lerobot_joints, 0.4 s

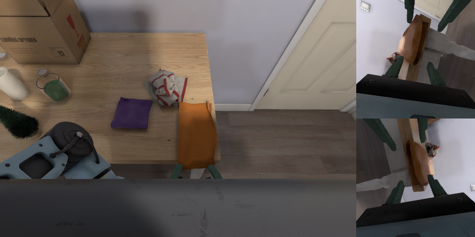R joints 38 45 -96 121 -68 -68 16, 302 -104 767, 90 35 -26, 28 0 96, 62. L joints 78 5 -142 113 -33 -108 37, 305 -2 767, 90 -35 -25, -27 -1 -96, 62. Torso joints 440. Base. Head 0 58. Camera 164 0 1337, 53 0 -85, 0 -100 0
{"right_j1.pos": 38.0, "right_j2.pos": 45.2, "right_j3.pos": -96.3, "right_j4.pos": 121.3, "right_j5.pos": -68.2, "right_j6.pos": -67.9, "right_j7.pos": 16.0, "right_grip.pos": 56, "left_j1.pos": 77.8, "left_j2.pos": 4.6, "left_j3.pos": -141.6, "left_j4.pos": 112.9, "left_j5.pos": -33.3, "left_j6.pos": -108.5, "left_j7.pos": 37.4, "left_grip.pos": 56, "t1.pos": 439.8, "forward.pos": 0.0, "left.pos": 0.0, "turn_left.pos": 0.0, "pan.pos": 0.0, "tilt.pos": 58.3}

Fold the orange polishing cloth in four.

{"right_j1.pos": 40.4, "right_j2.pos": 43.4, "right_j3.pos": -94.6, "right_j4.pos": 119.7, "right_j5.pos": -64.4, "right_j6.pos": -66.1, "right_j7.pos": 15.1, "right_grip.pos": 56, "left_j1.pos": 76.5, "left_j2.pos": 8.5, "left_j3.pos": -135.5, "left_j4.pos": 110.9, "left_j5.pos": -35.6, "left_j6.pos": -101.5, "left_j7.pos": 33.5, "left_grip.pos": 56, "t1.pos": 439.6, "forward.pos": -0.1, "left.pos": 0.0, "turn_left.pos": 0.0, "pan.pos": 0.0, "tilt.pos": 58.3}
